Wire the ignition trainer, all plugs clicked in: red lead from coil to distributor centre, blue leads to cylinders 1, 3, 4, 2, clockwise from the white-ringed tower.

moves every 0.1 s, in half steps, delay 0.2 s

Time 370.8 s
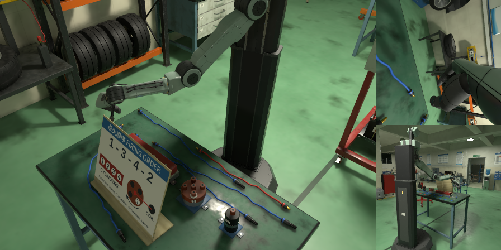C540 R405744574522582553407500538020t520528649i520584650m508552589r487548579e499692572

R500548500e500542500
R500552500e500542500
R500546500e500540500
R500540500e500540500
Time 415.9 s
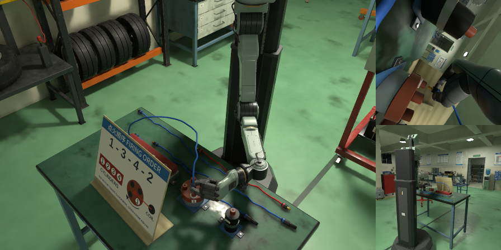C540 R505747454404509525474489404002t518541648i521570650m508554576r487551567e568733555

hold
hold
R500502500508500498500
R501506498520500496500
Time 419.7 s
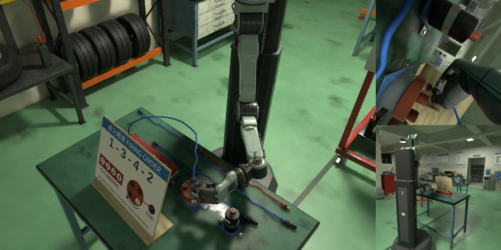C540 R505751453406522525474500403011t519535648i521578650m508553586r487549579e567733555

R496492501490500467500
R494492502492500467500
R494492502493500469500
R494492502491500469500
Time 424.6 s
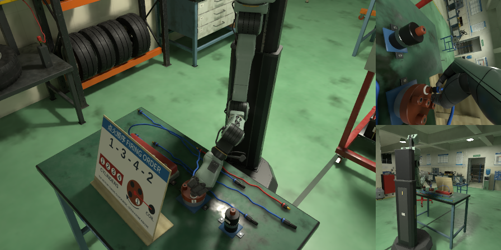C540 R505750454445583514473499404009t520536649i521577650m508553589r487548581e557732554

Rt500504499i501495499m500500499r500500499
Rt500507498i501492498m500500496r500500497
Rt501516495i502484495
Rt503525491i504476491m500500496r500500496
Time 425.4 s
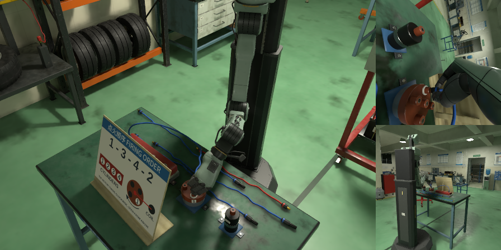C540 R504749454446583514473499404001t520542648i525571650m508553583r487548574e557732554

R502516506i495475489r500501497
R500520506m500500497r500501497
R498524507
R497528509t508526490i498475489m500501498r500501498
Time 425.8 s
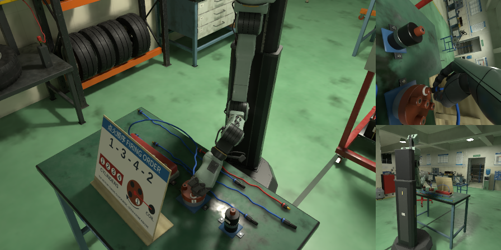C540 R505750454445583513474498404000t515543647i529570649m508553578r487549570e557732555

R497530509
R495532510r500502499
R492530509
hold
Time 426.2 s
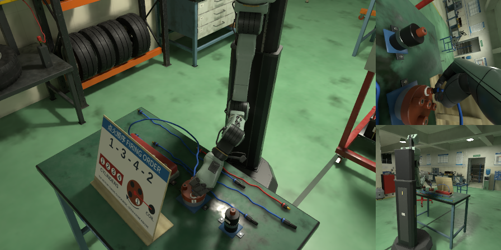C540 R505752454445583513474498404001t512542647i521571649m508554576r487550568e558733556

R492524509
hold
hold
hold
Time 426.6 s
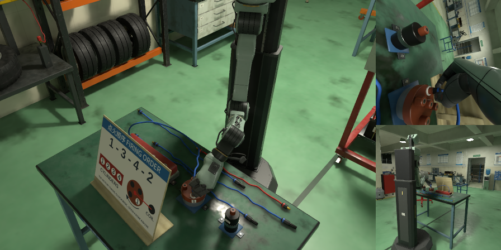C540 R505753454445583513474497404001t512542647i522571649m508554576r487552567e558733556

hold
hold
R494518506
R495512504
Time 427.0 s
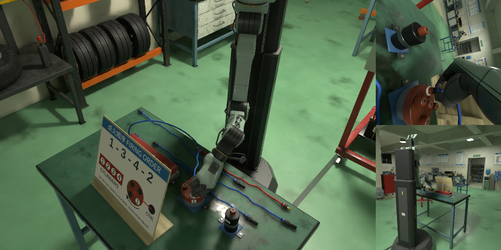C540 R505753454445583513474497404001t512542647i522571649m508554576r487552567e558733556

R496504501
R498498501
R498492501
R498488501
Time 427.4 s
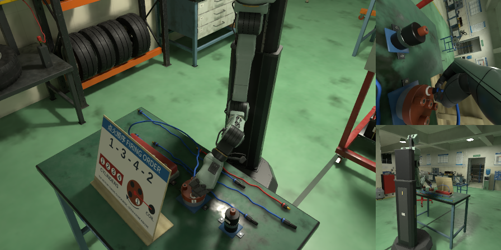C540 R505752454446583514474499404001t513542647i522571649m508554576r487552567e558733555

hold
hold
Rt506529489
hold
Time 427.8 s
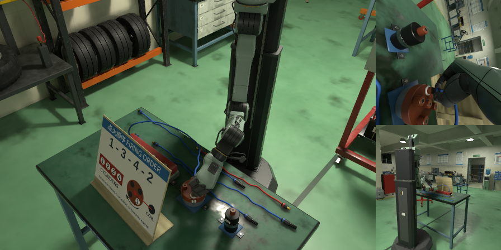C540 R505752454446583515473500404002t516541648i522571649m508554576r487552567e557732555

hold
R502504499
R502516501
R501520502
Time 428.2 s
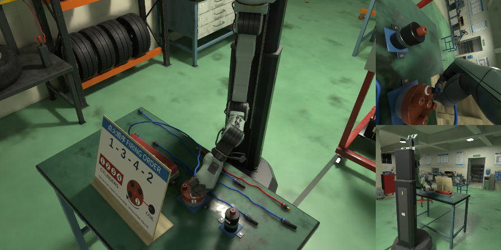C540 R505752454446583515473500404002t516541648i522571649m508554576r487552567e557732555

R499522502t505522492i503480492
R499516502t503507498i501493498
R499510502t502499500i500501500
R497504503t502499500
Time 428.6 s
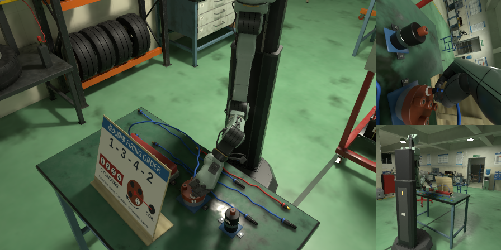C540 R505752454445583514473498404001t513542647i522571649m508554576r487552567e558732555

R497500503
R504488501t501500500i500501500
R512472498t501498500i500502500
R521456494t502492500i499507500m500500502r500499503
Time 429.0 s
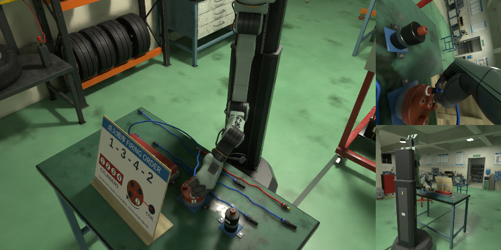C540 R505752454446583514473499404005t514539648i522573649m508554576r487552567e558732555

R531448491t503492501i498508501m500501505r500498507
R538446488t503494501i498505501m500500507r500497508
R541450490t503498501m500500506r500498507
R525468494m500497506r500499505
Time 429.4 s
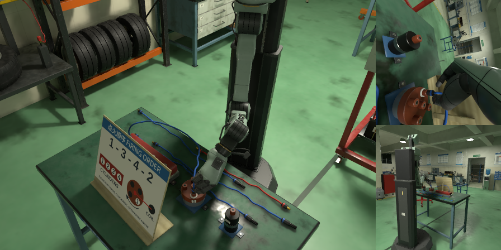C540 R510742453446583514473499404016t517532648i521580650m508554579r487550572e559730550

Rm500498505
R500500500m500499504r500500502
Rm500500503
R500496500i500501500m500501502
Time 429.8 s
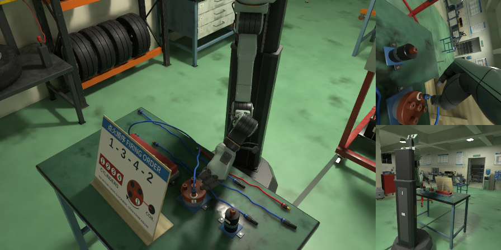C540 R515736452446583514473499404016t519531649i520581650m508552587r487548579e561728548

R504476501500494500500t501497500i500503500
R509458501500488500500
R525466505500478500500
R540482509498470501500
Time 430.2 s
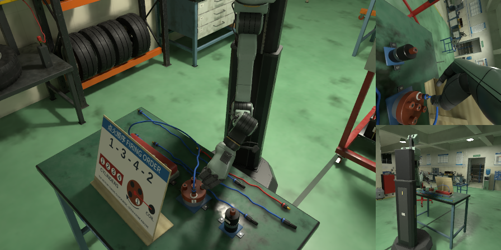C540 R516733452445583513477499403019t519529649i520583650m508552589r487548579e560728547

R547496509498466501500
R547504509498466501500
R544510507500464500500
R540514509500464500500
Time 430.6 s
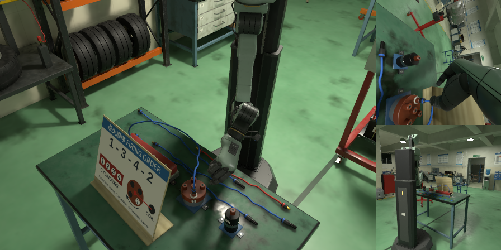C540 R524729453443582499499498400021t520528649i520584650m508553589r487548579e562732553

R538512507498464501500
R536512508498464501500
R534514508498464501500
R531514507499464498500
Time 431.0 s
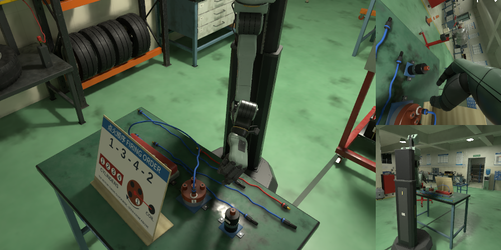C540 R534732454445581482527497404021t520528649i520584650m508553589r487548579e562736560

R531514505499464498500
R531514505498464501500
R530514508498464501500
R528514508500464500500
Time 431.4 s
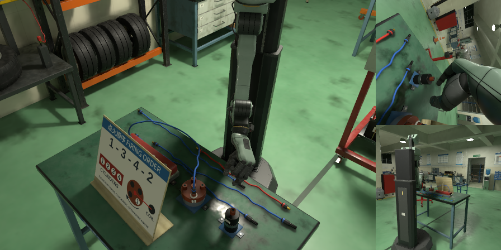C540 R541735455452581467553497415021t520528649i520584650m508553589r487548579e561738565

R527514506500464500500
R526514504498464501500
R528514504498464501500
R527514506500464500500
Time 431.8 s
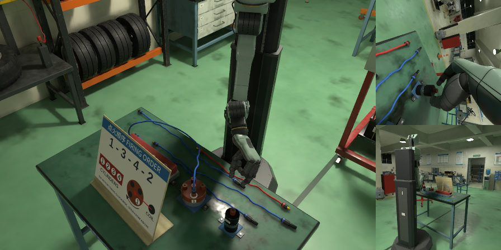C540 R548737456462580454574497433021t520528649i520584650m508553589r487548579e560739568

R526512504499464498500
R526512504499464498500
R526514504500464500500
R526514504498464501500
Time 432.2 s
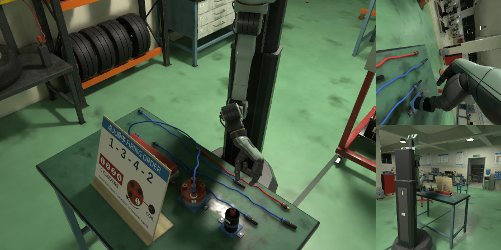C540 R555740456476579444590496456021t520528649i520584650m508553589r487548579e558739568

R526514504498464501500
R528514504500464500500
R528514502500464500500
R528514502500464500500
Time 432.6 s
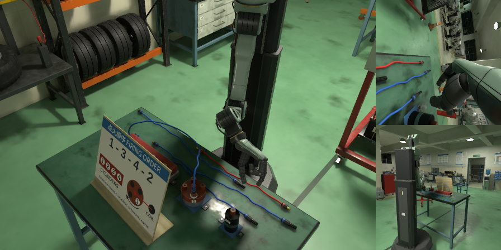C540 R562743457492578438598497482021t520528649i520584650m508553589r487548579e557738565

R528514504500464500500
R528514504498464501500
R530514501498464501500
R532516501500464500500
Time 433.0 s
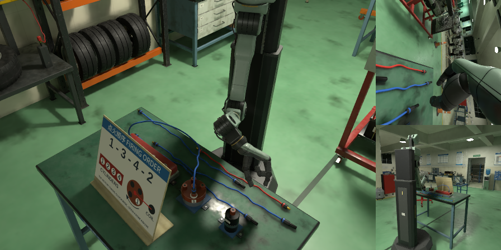C540 R569746458509578438599497510021t520528649i520584650m508553589r487548579e555735561

R532518501501464502500
R532520501499466502500
R534520500498466501500
R534520502500464500500
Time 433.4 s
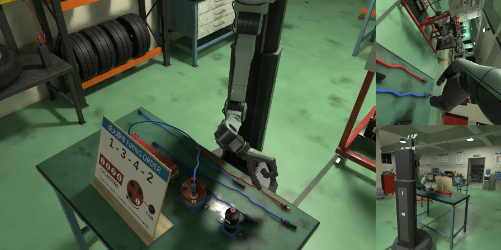C540 R577750458525577441593499537021t520528649i520584650m508553589r487548579e556732554

R534522500500466500500
R533524498498470501500
R533528498499474502500
R530530495499478502500
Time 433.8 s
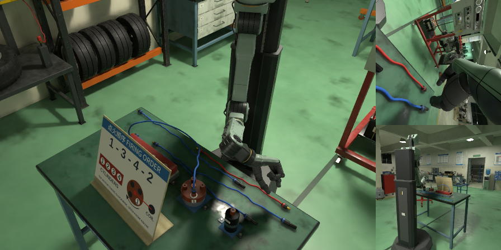C540 R585755459539576449580499560021t520528649i520584650m508553589r487548579e557728548

R523534493500486500500
R514534492500494500500
R507522496501498502500
hold
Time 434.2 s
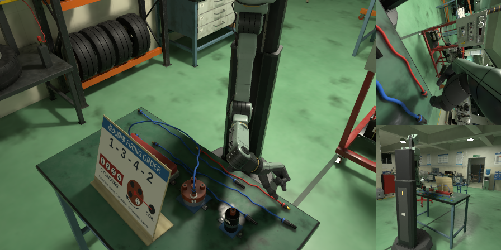C540 R591762458546576454570500571021t520528649i520584650m508553589r487548579e559725543

hold
hold
hold
R512518490t500499500i500501500
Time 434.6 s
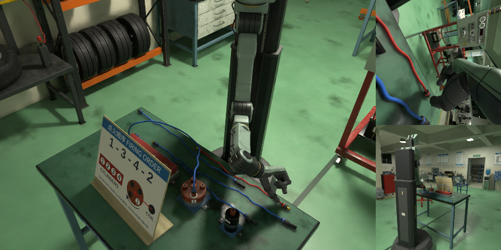C540 R592764458545577455570501571021t520528649i520584650m508553589r487548579e559725543

R521536481501500498500t500503500i500498500
R520538483t500505499i500495499
R514530490t500502500i500497500
R508522493i500498500
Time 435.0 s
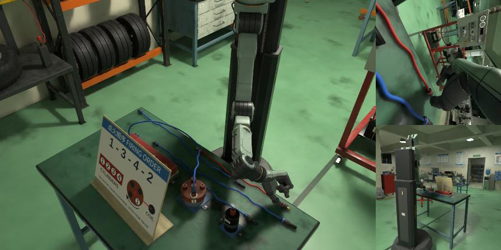C540 R595770455546577455570499571018t520530649i520582650m508553589r487548579e560723540

R503516497t500504499i501495499m500500499r500500499
R502514499t500501500i500499500m499500500r500500501
R502512499t500501500
Rr500500501
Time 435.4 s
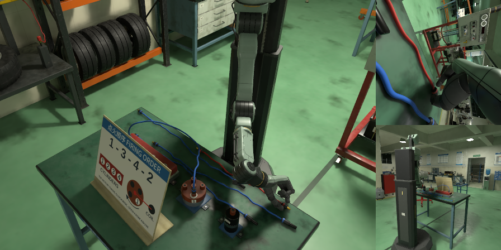C540 R596775454546577455570499571013t520533648i521578650m508553589r487548579e561722540

hold
Ri500502500
hold
Rt500501500i500499500
Rt500504500i500496500
hold
Rt500504500i501495500
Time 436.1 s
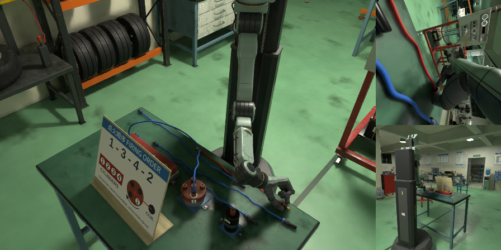C540 R596775454546576455570500571014t519533648i520579650m508553589r487548580e561722539

Rt500504500i501495500
Ri501494500
Rt500504500i501493499
Rt500504500i501492499
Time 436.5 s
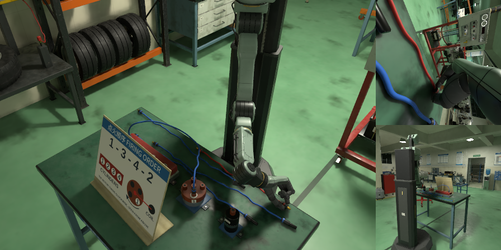C540 R596775454546576455570499571007t520538648i521576651m507553589r487548580e561722539

Ri501493499
Rt500505499i501492498r500500499
Rt501516494i503481493m500500497r500500497
Rt503526490i505471488m501500496r500500496
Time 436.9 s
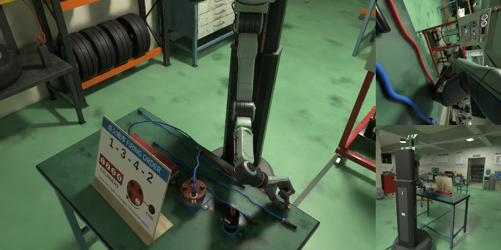C540 R597775454547576455570499571003t519540649i521573651m507553589r487548580e561722539

Rt504528488i506470486r500500496
R496508501501502502500t503528489i503469487m500500496r500500496
Rt505528489i500470486m500500496r500500497
Rt507529489i504471487m500500496r500500497
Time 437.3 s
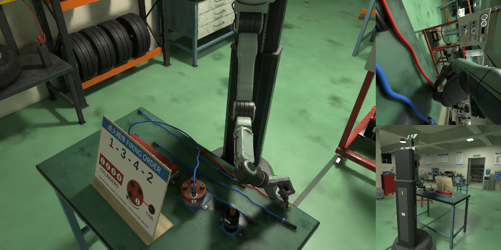C540 R596774454546576455570499571001t517542648i523571650m508553585r487548575e561722540

Rm500500496r500501497
hold
Rt507529488m500500497r500501497
Rm500500497r500501497
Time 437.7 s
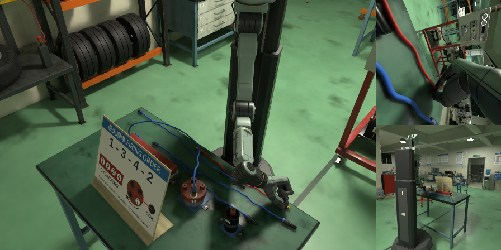C540 R596775454546576455571499571001t518541648i521571650m508553580r487549571e561722540

hold
R502500499m500501498r500501498
R502476499
R501446498504500499500t505526490i505474489m500501499r499502499
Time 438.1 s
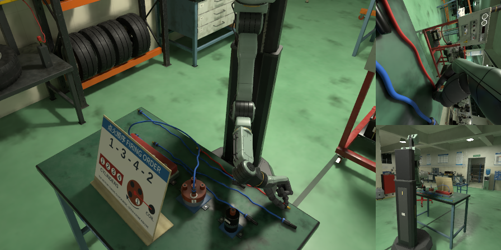C540 R596775454546576455571500571001t519541648i521571650m508553577r487550568e561722540

R498420492513504496500t504519494i503481493m500501499
R494406487520508492500m500500499
R493400483524512489500t504522492i504478491
R494400481526516488500t503526490i504475490
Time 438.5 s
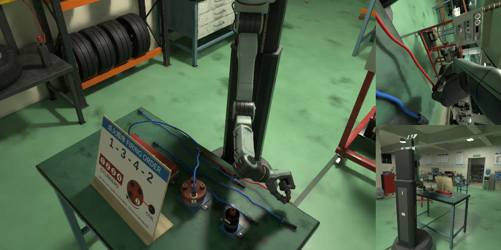C540 R596759452547579460573491568003t521541648i521571650m508555575r486552567e560719536

R494404479526520488500t503528489i505473489
R491408478526522488500t504530488i506471488
R489414478528522487500
R485420479530520489500t504529488
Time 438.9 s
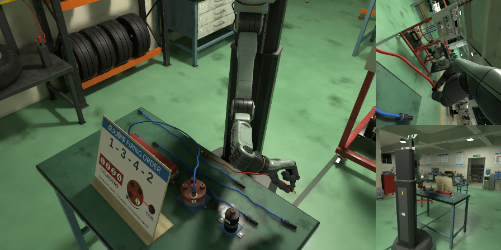C540 R594737448548582469580473553002t521541648i521571650m508554575r486552567e557711529

R478428482528520489500t504527490i505474489
R468434485528522489500t503524491i504477491
R458444492529522491500t503525491i504475490
R451452496529522491500t502519493i503482493
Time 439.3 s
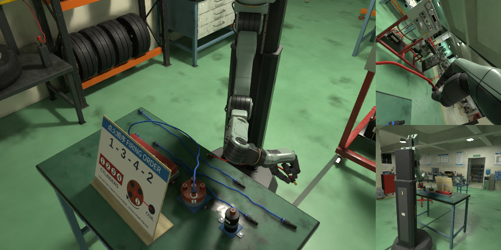C540 R590721445551584479584457532002t521541648i521571650m508554575r486552567e552703524

R445462498527522494500t502513496i502487496
R442472501527522494500
R440478504529522493500
R439484506530522495500
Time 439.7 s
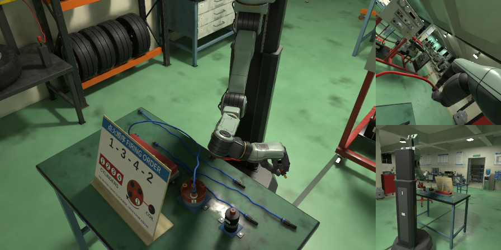C540 R578712445552585489585448507003t520541648i521571651m508554575r486552567e545700523

R438490509528522496500
R440494508528522496500
R440496508530522495500
R440498510529522498500
